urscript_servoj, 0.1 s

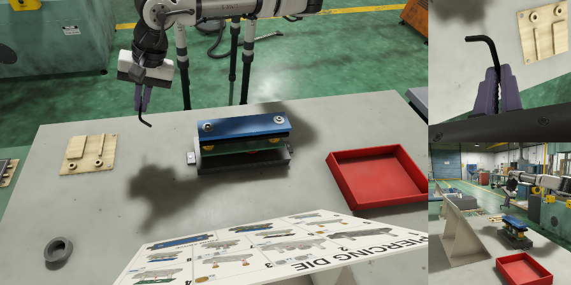R joints -29 102 81 104 77 75 -77, 706 -273 163, 10 -34 -94, -1 -94 34, 5. Torso joints 618. Base. Camera 1161 -161 568, -61 9 -78, 15 99 -1
servoj([-0.5114, 1.7825, 1.4172, 1.8086, 1.3449, 1.3064, -1.3388])
rq_move(242)
set_torso([0.618])
set_base([0.000, 0.000, 0.0000])

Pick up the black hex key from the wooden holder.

servoj([-0.6625, 1.7742, 1.3791, 1.9411, 1.4454, 1.1786, -1.6297])
rq_move(254)
